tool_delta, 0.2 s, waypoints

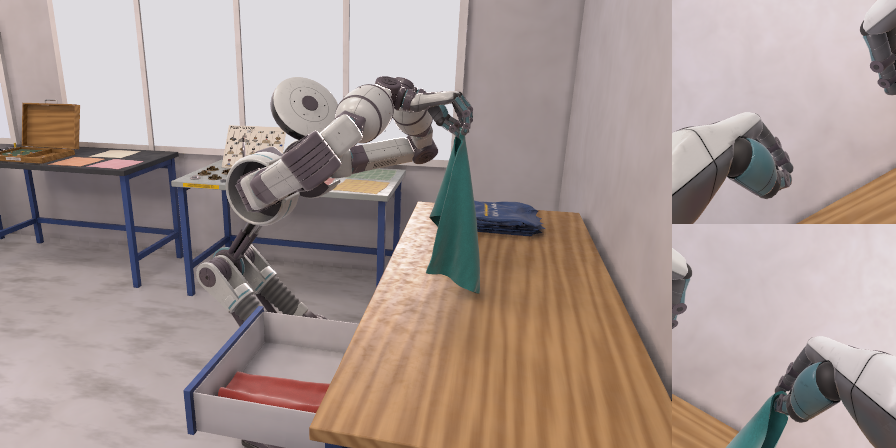R 377 253 1681, 59 79 -17, 76 -62 -21, 0, tips 22 47 154, 30 67 156, 5 64 154. L 438 271 1909, 60 78 -16, -76 62 20, 0, tips 21 -50 152, 30 -65 154, 6 -63 154. Base. Camera 1587, 0 31 95, 100 0 0

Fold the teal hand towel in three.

R500500500t504538483i499472487m501489494 L500500500t501498500i500502499m500500500 B500500500
